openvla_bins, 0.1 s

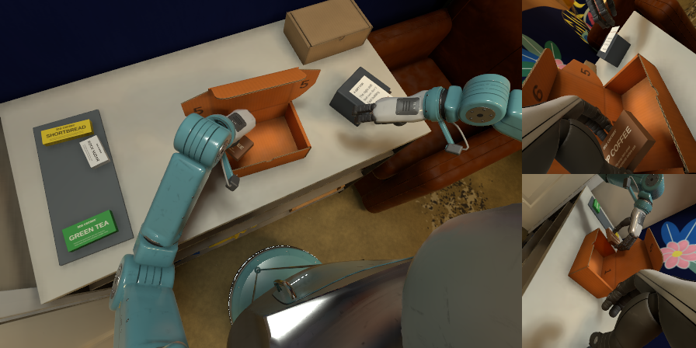R 261 -131 660, -14 -3 99, -99 -10 -14, 35, tips 15 22 124, 21 72 126, 4 72 125. L -68 -89 642, -30 11 95, -68 68 -29, 53, tips 15 -8 124, 21 -75 125, 4 -75 126. Base. Camera 1454, 8 -32 -95

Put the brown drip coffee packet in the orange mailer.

128 128 128 128 128 128 92 128 128 128 128 128 128 128 128 128 149 120 132 126 137 154 101 127 127 128 128 128 128 128 128 128 128 128 128
